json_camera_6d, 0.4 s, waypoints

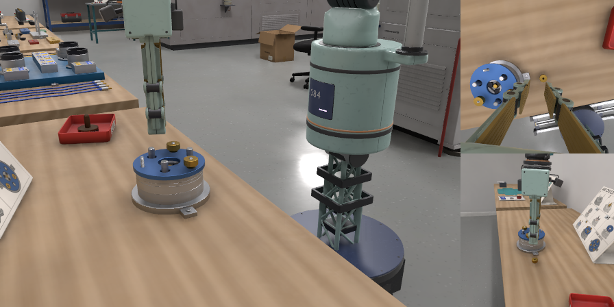R -146 -70 894, 1 93 37, -11 -36 93, 37. Camera 1231, -1 -93 -37
{"arm": {"position": [-0.146, -0.070, 0.894], "rotation": [-0.994, 0.050, -0.102, -0.113, -0.363, 0.925], "gripper": 0.037}}

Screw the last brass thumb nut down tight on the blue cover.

{"arm": {"position": [-0.156, -0.027, 0.928], "rotation": [-0.734, 0.261, -0.627, -0.679, -0.265, 0.684], "gripper": 0.037}}
